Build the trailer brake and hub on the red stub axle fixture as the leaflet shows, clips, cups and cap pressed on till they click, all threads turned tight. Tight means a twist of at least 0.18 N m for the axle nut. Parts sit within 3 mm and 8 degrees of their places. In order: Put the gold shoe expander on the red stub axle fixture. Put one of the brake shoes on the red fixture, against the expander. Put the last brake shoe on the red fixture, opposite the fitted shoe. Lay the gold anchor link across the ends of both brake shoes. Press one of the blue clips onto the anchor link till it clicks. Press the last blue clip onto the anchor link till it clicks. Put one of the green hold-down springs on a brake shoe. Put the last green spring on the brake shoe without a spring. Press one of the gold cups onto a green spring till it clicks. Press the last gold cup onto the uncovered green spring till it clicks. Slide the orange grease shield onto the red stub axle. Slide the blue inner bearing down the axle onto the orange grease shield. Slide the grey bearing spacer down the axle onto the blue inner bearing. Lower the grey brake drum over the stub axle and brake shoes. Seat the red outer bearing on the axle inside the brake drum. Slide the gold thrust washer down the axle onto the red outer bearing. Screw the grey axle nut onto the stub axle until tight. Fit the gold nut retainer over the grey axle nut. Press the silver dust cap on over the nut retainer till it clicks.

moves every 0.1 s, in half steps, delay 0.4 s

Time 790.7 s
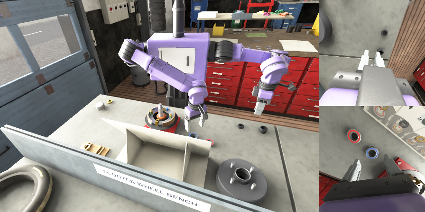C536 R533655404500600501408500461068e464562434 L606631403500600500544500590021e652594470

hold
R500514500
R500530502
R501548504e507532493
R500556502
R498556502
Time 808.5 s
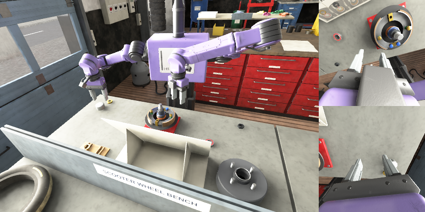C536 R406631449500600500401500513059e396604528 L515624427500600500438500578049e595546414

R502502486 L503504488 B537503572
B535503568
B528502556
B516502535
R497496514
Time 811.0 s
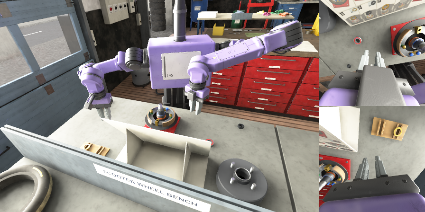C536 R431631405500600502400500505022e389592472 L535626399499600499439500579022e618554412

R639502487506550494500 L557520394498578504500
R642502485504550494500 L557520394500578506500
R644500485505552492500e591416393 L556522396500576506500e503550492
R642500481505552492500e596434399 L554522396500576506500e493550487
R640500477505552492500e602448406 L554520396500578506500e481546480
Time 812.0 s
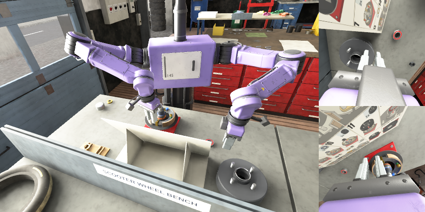C536 R485632399507599509427499568022e411548430 L557635357491600504538499592022e625576410

R619500421501552492500 L543520419502566502500
R617500417501552492500 L529526444500546502500
R617500417501552490500 L515532467
R617498415501552490500 L505524486
R617498415499552490500
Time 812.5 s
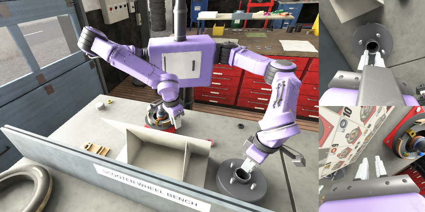C536 R515632386516598507461499592022e439543413 L570640334492599513584500554022e609584402

R615498415499550492500
R613500415497552492500e608540485
R613500417497552492500
R607504418497552492500
R587526435497550492500
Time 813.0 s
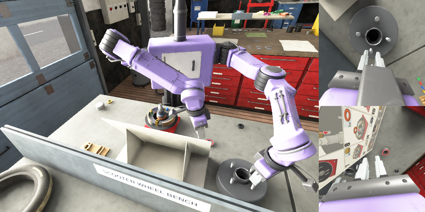C536 R536633371522598502494499600022e457546408 L574645328494599514591500541022e604586400

R560552453495546492500
R532562474496532494500
R511556487496518496500
R502534494
L498500500
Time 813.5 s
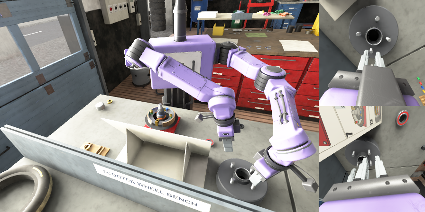C536 R558634354525596493530499595022e480555406 L573645328494599513591500541022e604586400

hold
R500500500
hold
R498502500 L500502500
R498516500 L500514500
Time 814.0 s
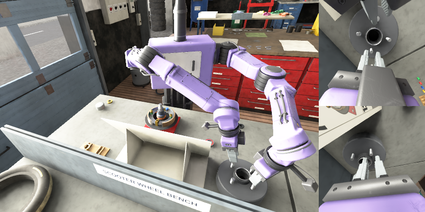C536 R563644351527596487544500590022e486561406 L573644328494599513591500541022e604586400

R498532500 L500530500500498500500
R500548500 L500546500
R500554500 L500554500
R500552500 L500554500
R498544500 L500546500
R500528500 L500528500
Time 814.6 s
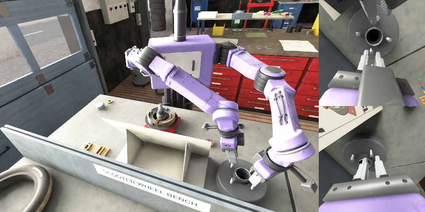C536 R562647351527596487544500590022e487563406 L573647328494599513591500541022e603588400

R500514500 L500514500
hold
R500500502500500500478 L500500500500500500478
hold
hold
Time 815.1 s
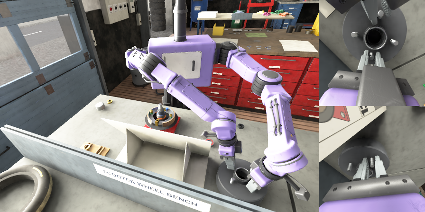C536 R562656351527596487543500590022e488568405 L573657328494599514591500542022e602591400

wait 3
R498488500 L500488502
R498474500 L500474502
R498446500 L500446502
R500414502 L500414504e512470499
R497386514e477436508 L497384514
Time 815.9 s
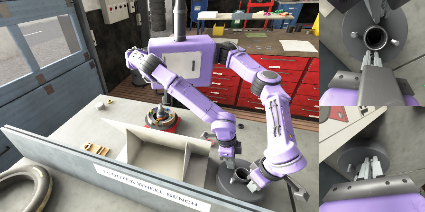C536 R562657351527596487543500590011e488568405 L573657328494599514591500542011e601591400

R494366530498500498500 L494364528498500500500
R489374543498492498500 L494372544498494500500
R486392553498484498500 L499390558498486500500
R483420565498474498500 L502418574498476500500
R482436575498466498500 L505436589500468502500
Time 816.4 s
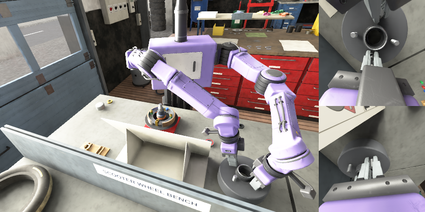C536 R563648350526596488543499590011e487562406 L574649327494599515591500542011e604588400

R477446584500462498500 L504446603500464502500e594474558
R475450592500462498500 L501450610500464502500
R469452588500462498500 L493452608500464500500
R462450575498464498500 L484450597498464500500
R443442558498464498500 L466442580498464500500
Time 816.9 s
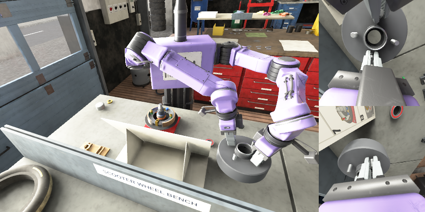C536 R560629360527596491533500595011e478548409 L574630339493599513585499553011e618578406

R426436542500466498500 L447436564498466502500
R422436526500468498500 L440436547500470502500e498470504
R427446514500474498500e422498502 L443446536500474500500
R447466508500482498500e444506498 L458466523500482500500
R467486505e464508497 L475484514
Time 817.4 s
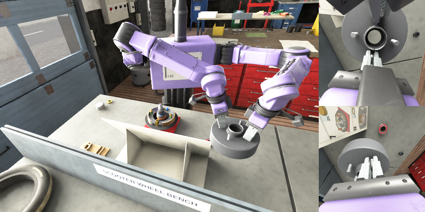C536 R554621376529596498506500600011e466540412 L573622359489599511568499573011e633572417

Re484502501 L489494507
hold
hold
R496488506
hold
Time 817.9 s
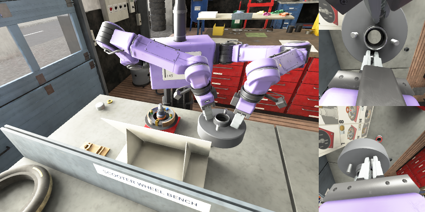C536 R541613379529596504488500599011e452539413 L562614366488599509554499584011e632568417

hold
hold
B495500497
L500488506 B483500490
B467501481
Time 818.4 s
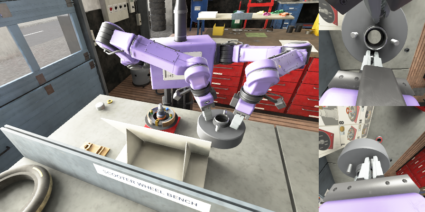C536 R540614379529596504488499599011e452539413 L562615366488599509554499584011e631568417

R495484518498500498500 L495484518498500500500 B457501475
R491482526 B457501475
L495480524 B468500483
R500486508 L502486508
hold
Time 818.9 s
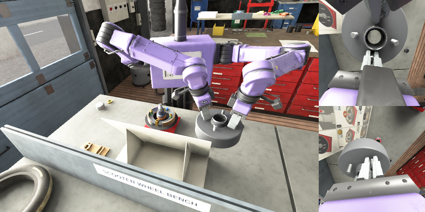C536 R538615382528596504491499600011e450539420 L560616368488599510556499583011e630568420

hold
hold
hold
hold
hold
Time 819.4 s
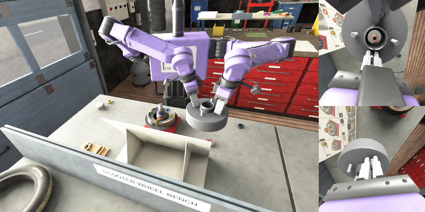C536 R533613399529596501496501600011e447539437 L553613384488599509560500580011e627568428

hold
hold
hold
hold
hold
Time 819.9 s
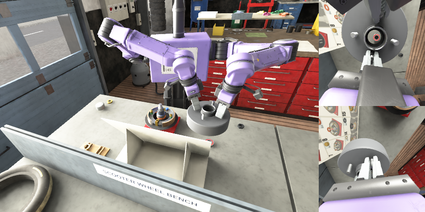C536 R533614397529596501495500600011e447539437 L553614382488599509560500580011e627568427

R496474514 L498472514
R494464514 L496464512
R482454518 L484452518
R468450526500496500500 L470450528500496500500
R460458528500486500500 L468458538500486500500
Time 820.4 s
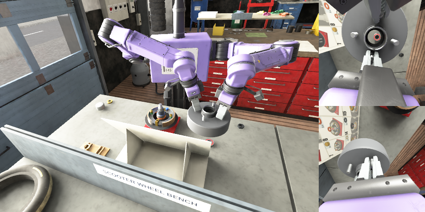C536 R533615396529596502495499600011e447539437 L554615381488599510560499580011e627568427

R458472526498474500500 L472470544498476500500
R454486528498466498500 L470486554498468500500
R446496532500464498500 L462494562500464500500e500490504
R436498538500464500500 L452498568500464500500e494488500
R430498544500464500500 L442498574500464500500e486484496
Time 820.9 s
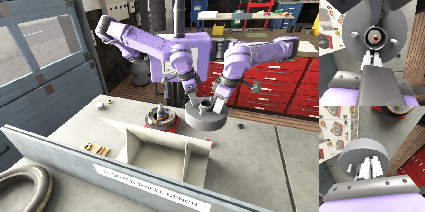C536 R528608399528596503492499600011e441537440 L549608385488599509557499582011e625563428

R426498546500462498500 L438498578500464500500e482476496
R428498548500462498500 L438496580500464500500e478474494
R432498546500462498500 L440496580500464500500e472468494
R434500544500462500500 L442498576500464500500e466466492
R436500544500462500500 L440500576502464502500e460462492
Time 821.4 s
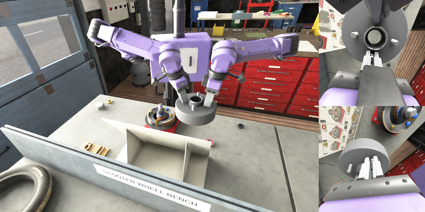C536 R518609404527596509469500595011e432540442 L542609396486599505536500593011e625561428

R436500544500462500500 L438498576500464502500
R436498544500462498500 L436498578500464500500
R436498544500462498500 L436496578500464500500
R438500544500462498500 L436498578500464500500
R440500544500462500500 L436498576500464502500e426456498
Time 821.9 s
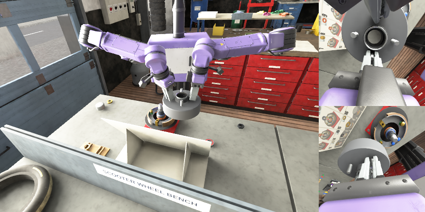C536 R503610413524596516444500583011e419545447 L529611411485599502509500600011e619556427

R442500544500462500500 L436498576500464500500
R444498542500464500500 L438498574500466500500
R452498536500468500500e468526528 L446496564500468500500
R464498528500472500500e478522518 L456496552500474502500
R476502520e486520510 L472500536500484502500
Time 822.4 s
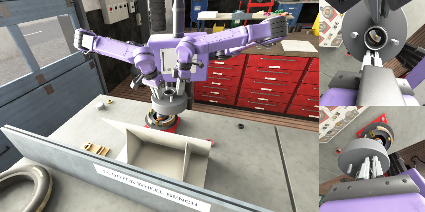C536 R490612421519596522424500565011e409550454 L515613426486599497482500598011e606545425

R486506514500490500500e490514508 L484506522500492502500
R494506508e492510506
Re496504504 L500498506
hold
hold
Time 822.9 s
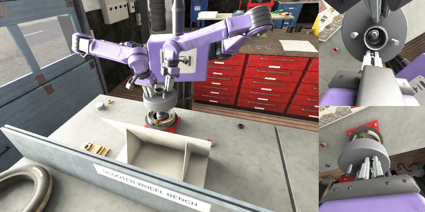C536 R480614428513596525411500545011e403555459 L503615439486599494460500592011e590537427

hold
R502498502 L504496502
R504510502 L506508500500502500500
R504530500502500498500 L508526498
R504544500 L508542498502504500500e494524484
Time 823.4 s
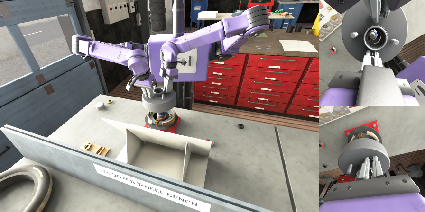C536 R479616428513596526411500545011e402556459 L502616439487599494459500591011e588537427

R504554500502500498500 L506552498e490530480
R502558500 L506556500e486532480
R502558502 L504556502e480530482
R502556504 L504554504500500500500
R500546504 L504544504
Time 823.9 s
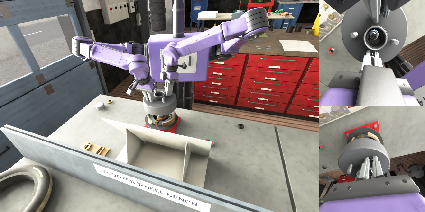C536 R480622428513596526411500545011e402558458 L503623439487599494460500592011e587539426

R500534504 L504534504
R500526504 L504524502
R500522504 L504522502
R502520504 L504518502
R500514504 L504514502
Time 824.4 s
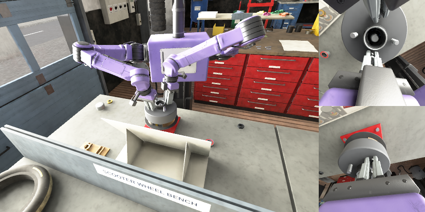C536 R480637428514596526411501545011e402564455 L503637438487599495460500592011e583545421

R500506504 L504506502
hold
hold
hold
R502502504502500500511 L504502502502500500511
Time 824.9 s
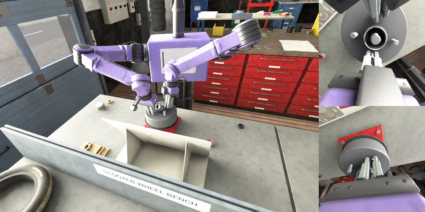C536 R480642428514596526411501546011e402566453 L503642438487599495460500592011e581547420

hold
hold
L502500500
R500494504 L500492500
R500478504 L500476500e510494504
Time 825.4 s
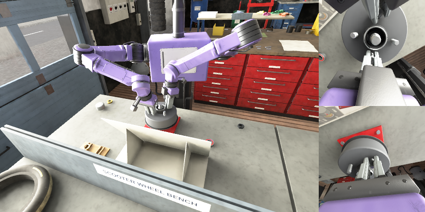C536 R480642428514596526411500546022e402566453 L503643438486599494460500592022e580547420

R500448502498500500500 L502448500e518482512
R498414500494500502500 L504416500500500498500e532470518
R474410496490500504500 L520416484500500496500e548474518
R432434490486500508500 L548454456502502494500e568496508
R392470483484500510500 L576502430502502492540e580520498
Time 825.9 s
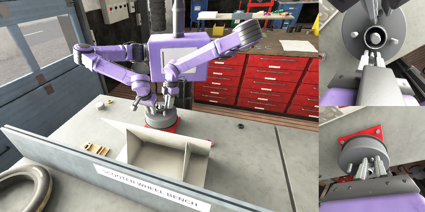C536 R480641428514595526411500546022e402566453 L503641438487599495460499592022e581547420

R368496479482498510500 L590534414504500492540e588538492
R360506475482498510500 L594546410502500492540e586544494
R360510479482500512500 L594552410502500492510e582546498
R360510479482500512500 L596552412502500492500e576546504
R364510481482500512500 L596552412502500492500e570544508
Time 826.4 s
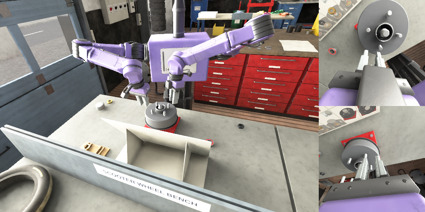C536 R469627426510598518411501546022e397562464 L511631431490599496461500592040e592544423

R380510483484500510500 L596550412502500492500e564544510
R406508488488500508500 L596552410502500490500e558544510
R440506492 L594552412502500490500e550542510
R468504496 L592552414502500492500e544540510
L576550430500500494500e530534506
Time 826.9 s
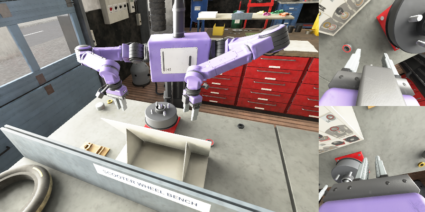C536 R440629422504600504411502545022e389575485 L531641413494600498461499592065e610554422

R498502500500500502500 L550548454500500496500e516528500
R500500500 L524538480e504520496
L506522494
hold
hold
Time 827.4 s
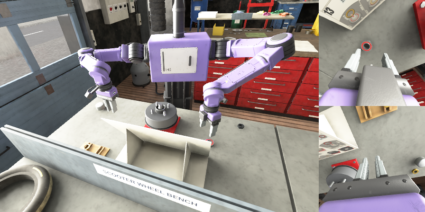C536 R430630420501600500411501545022e388581493 L549652396500600500461500592065e620563425

hold
hold
R500500500
L500502500
L500514500
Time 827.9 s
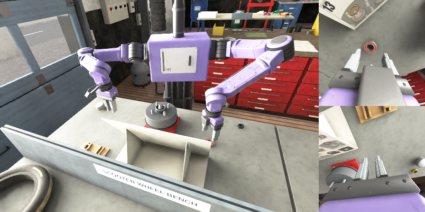C536 R430630420501600500411501545022e388581493 L551656394501600500461500592065e621565424

L502530498
L502548498
L504558496
L502558498e490532488
L502548498e496530492
L500528500
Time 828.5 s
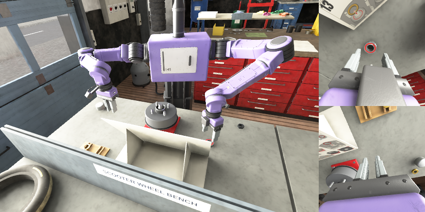C536 R430630420501600500411501545022e388581493 L551658394501600500461500592065e620566424

L500512500
hold
L500500500500500500460
L500500500500500500460
L500500500500500500460
